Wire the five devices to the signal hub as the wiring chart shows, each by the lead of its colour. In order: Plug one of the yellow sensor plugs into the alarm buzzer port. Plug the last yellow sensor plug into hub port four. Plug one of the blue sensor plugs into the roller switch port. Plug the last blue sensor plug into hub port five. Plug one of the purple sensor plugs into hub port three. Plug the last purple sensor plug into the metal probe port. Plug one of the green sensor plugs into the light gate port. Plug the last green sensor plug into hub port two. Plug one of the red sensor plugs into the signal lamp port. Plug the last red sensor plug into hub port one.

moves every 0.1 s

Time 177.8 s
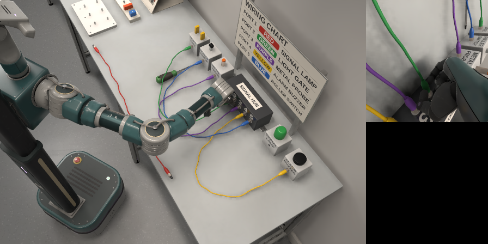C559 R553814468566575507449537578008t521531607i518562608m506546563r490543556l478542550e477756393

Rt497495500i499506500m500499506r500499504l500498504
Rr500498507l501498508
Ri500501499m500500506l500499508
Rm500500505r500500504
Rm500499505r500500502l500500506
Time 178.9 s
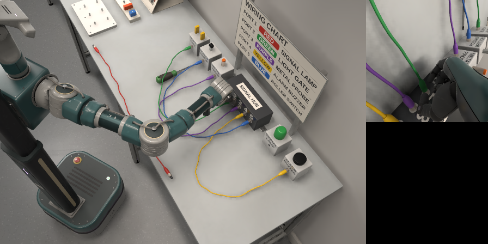C559 R552812468566575507449537578014t518526607i517567608m506543574r490541566l479538564e476755391

R484479484502511498500l501500497
R484487482504516498500
R485495482505519498500l500500498
R487500482505520497500l500500498
R487501483505520497500
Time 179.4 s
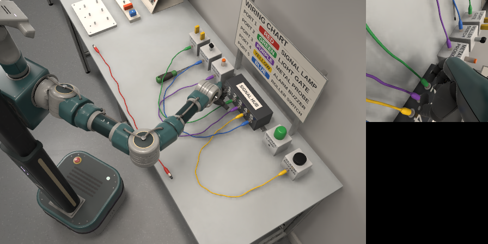C559 R545805459569572494474533591014t518526607i517567608m506543574r490541566l479538561e469749379

R487500483505520497500e487494482
R487500482505520497500e488494485
R488499482506520497500l500501499e489494487
R487500482505520497500
R488499483505520497500
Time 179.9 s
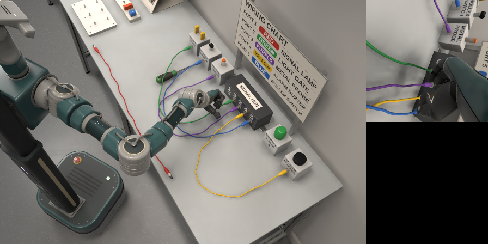C559 R539806449567570477508524597014t518526607i517567608m506543574r490541566l479539560e463746371

R488499483505520497500
R488499482505520497500
R488499482505520497500
R488500482505520497500
R488499482505520497500
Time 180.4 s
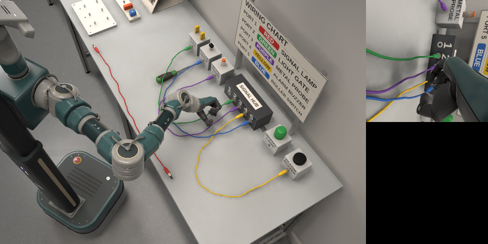C559 R534806441561570463538516591014t518526607i517567608m506543574r490541566l479539560e459744366

R488499482505520497500
R489499483505520497500e497504497
R489500483505520497500e497505496
R489499482505520497500
R489499483505519497500
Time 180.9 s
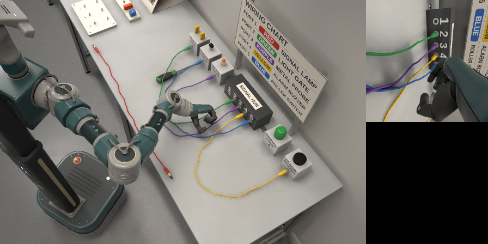C559 R528806430547572449570504571014t518526607i517567608m506543574r490541566l479539560e456745364

R490499485504517497500
R492499489503513498500
R494499493502509499500
R497500496
hold
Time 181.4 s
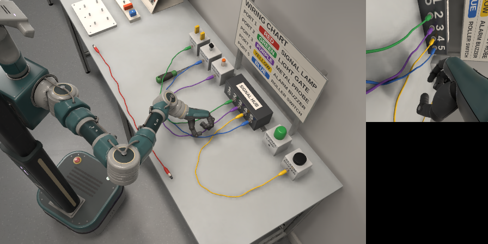C559 R524806425539574445583498556014t518526607i517567608m506543574r490541566l479539560e456745363

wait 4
R499499501
hold
R499500501
hold
hold
hold
B497502500
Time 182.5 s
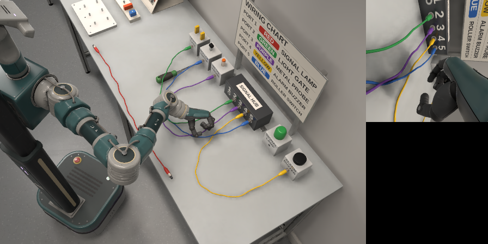C559 R524806425538574444583499556014t518526607i517567608m506543574r490541566l479539560e456746364

B488507500
B475515500
R496497499 B462522499
B452528499
B446531499
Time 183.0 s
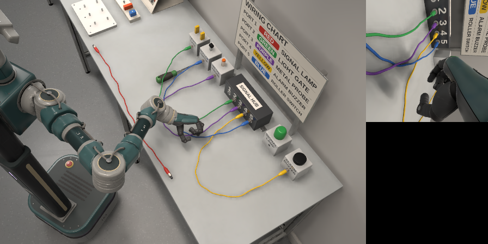C559 R514806418538574444583499555014t518526607i517567608m506543574r490541566l479539560e442745355

B444533499
B446531499
B452528499
B461523500
B473516500
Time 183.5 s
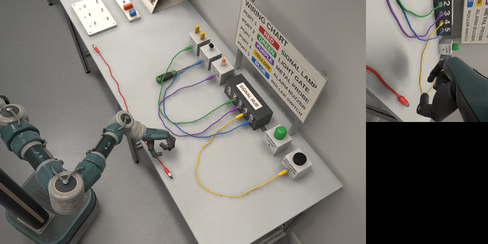C559 R484806401538574445583498555014t518526607i517567608m506543574r490541566l479539560e416746341

B486508500
hold
hold
hold
hold
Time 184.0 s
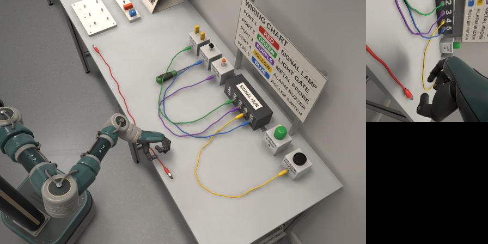C559 R482806400538574444583499555014t518526607i517567608m506543574r490541566l479539560e413746339

hold
hold
hold
hold
R503507493
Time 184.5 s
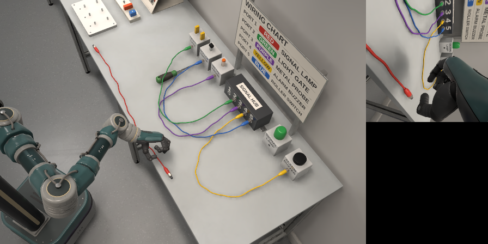C559 R481806400538574444583499555014t518526607i517567608m506543574r490541566l479539560e413746339

R508515486
R514524478
R516529476
R511529481
R505525491500500499500
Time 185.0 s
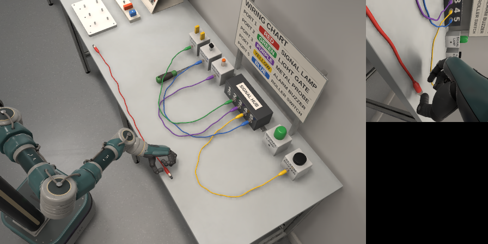C559 R488818390538574444584499555014t518526607i517567608m506543574r490541566l479539560e412745338

R501519498
R499515500
R499508500
hold
hold
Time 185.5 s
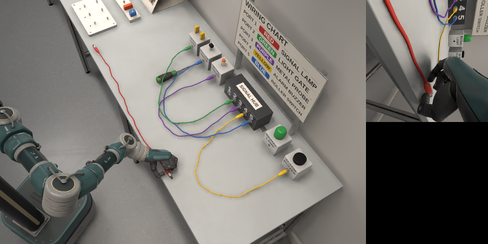C559 R488823389539573444584497555013t516527605i517567607m506543574r490541566l479539560e414745340

Rt501504501i500496501
hold
R498505500499500501500
R498505500i500495501
Rt501502500
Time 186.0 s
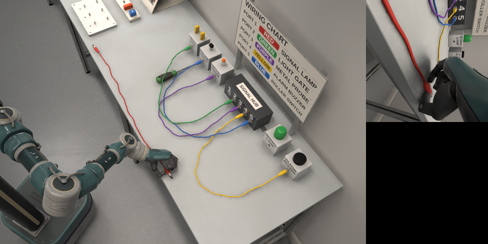C559 R489823390539573444584497555009t516531606i517565608m506543574r490541566l479539560e414745340

hold
R497505499t501502500i501495500
R497504499t501502500
R497503499t501502500i501495500
Rt501502500i501495500
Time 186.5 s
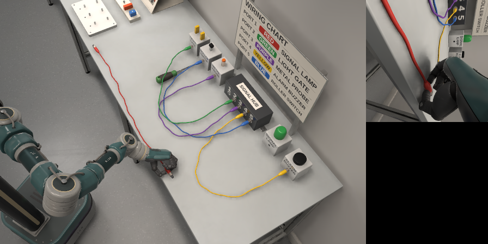C559 R489823390539573444584498555004t517533606i518562607m506543574r490541566l479539560e414745340

R497502499501500502500t501502500
R497502499505500504500i501496501
R498502499508500506500t501500499i500498499
R498503499508500506500t501507496i501492496m500500498r500500498l500500498
R498503500505500505500t502513492i503487492m500500497r500500497
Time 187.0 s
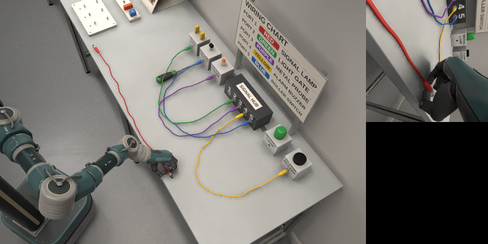C559 R488823390534581452584498555002t517535605i518560606m506543573r490541565l478539559e411744338

R498502500t502514493i503486493m500500497l501500497
Rt502515493i502485493m500500497r500500497
Rm500500497r500500497l501501498
Rm500500497l501500498
Rt503515492i499486492m500500497r500500497l500500498
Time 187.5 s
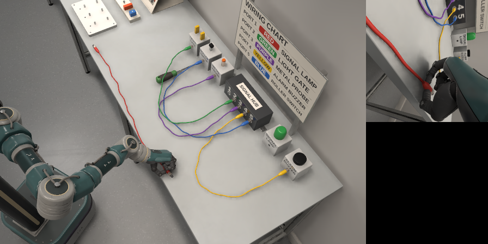C559 R488822390533582453584498555001t517535606i521559607m506543568r490541560l479540555e411744338

hold
R500501499m500500497r500501497l500500498
R500490499e495501495
R500477500t503516491m500500497r500501498l500501498
R498462503500498500500t503513493i501488493m500501498r500501498
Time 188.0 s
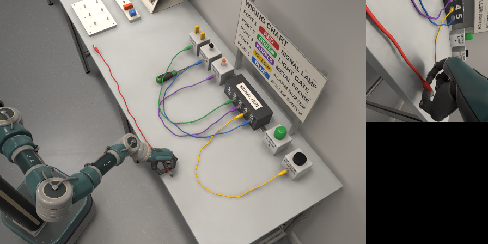C559 R488817390532582453584499555001t517535606i520559607m506544564r490541557l478540552e409744336

R497458507500494500500t503508496i500492496m500501498l500501498
R497467514500488500500t502506497i499494497r500501499l500501499
R497480522500483500500m500501499r499501499l500501499
R498490525500480500500
R498493526500479500500
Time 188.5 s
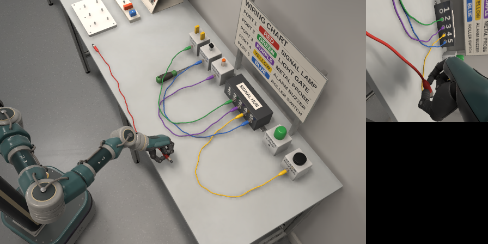C559 R488805399543582462567499574003t519534606i518559607m506545562r490543555l478542551e405740334

R497494525500479500500t500508496i501493497
R497493525500480500500t501510495i502492496
R498494525501480500500t501512494i502490495
R498494526501479500500t501513493i502488493e505495505
R497494526501479500500t501515492i502487492e506495506
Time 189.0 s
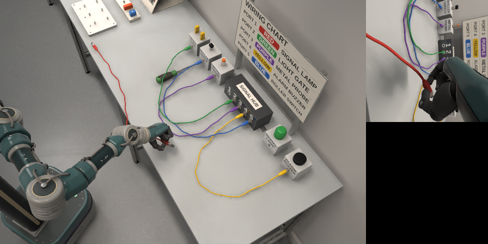C559 R487802412554582480536498593003t518535606i518559608m506545562r489543555l478542551e407737335

R497493525500479500500t502516491i503486491
R498494525500479500500
R498494525500479500500t502517490i503484491
R498494525500479500500
R498493525500479500500
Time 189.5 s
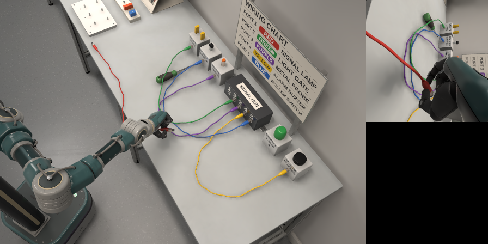C559 R487798425558581500501499600002t518535606i520559608m506545562r489543555l478542551e411735339

R497494526501479500500
R497493527501479500500
R497493526500478500500
R498493525500479500500
R498494524500480499500
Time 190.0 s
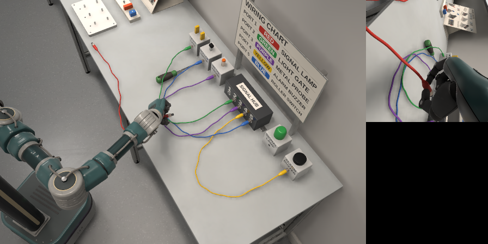C559 R487795439554581521466499594002t518535606i520559608m506545562r489543555l478542551e418745344

R499494521500483499500
R499495516500487500500t502515491i502485491
R499496510501492500500t501512493i501488493r500501500
R498497504501496500500t501508496i501492496
Rt500508496
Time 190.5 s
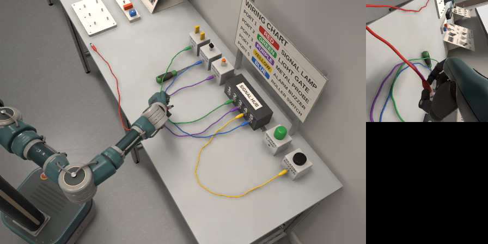C559 R487794445551581530450498587002t519535606i518559608m506545562r490543556l478542551e423749350

hold
hold
R499500500
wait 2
R499500500499500500500
hold
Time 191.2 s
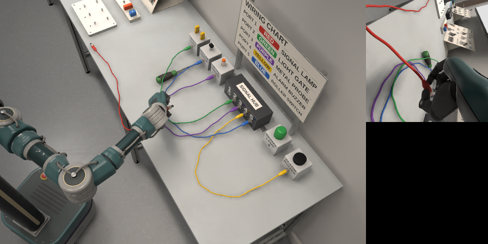C559 R487794445550581530450499587002t518535606i519559608m506545562r490543556l478542551e423749350

hold
hold
B500499500
B501496500
B501491500
B501485500
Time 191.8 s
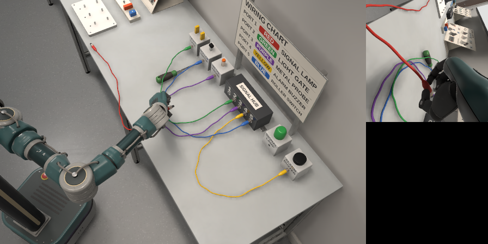C559 R487794445551581530450499587003t518535606i519559608m506545562r490543556l478542551e425749350

B501479500
B502473500
B502468501
B503463501
B503460501
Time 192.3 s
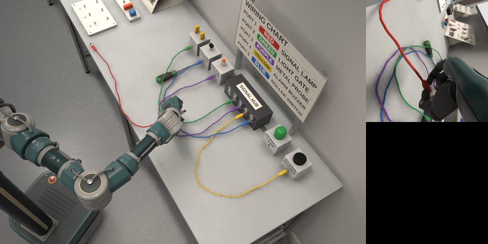C559 R501794439550581530450499587003t518535606i519559608m506545562r490543556l478542551e437749344

B503456500
B503454500
R498499499 B503451500
B503450501
B504449501
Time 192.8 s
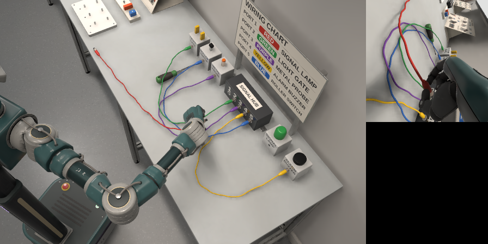C559 R522794428550581530450499587003t518535606i519559608m506545562r490543556l478542551e458749333

B504449501
B504449500
B503451501
B503453501
B503456501
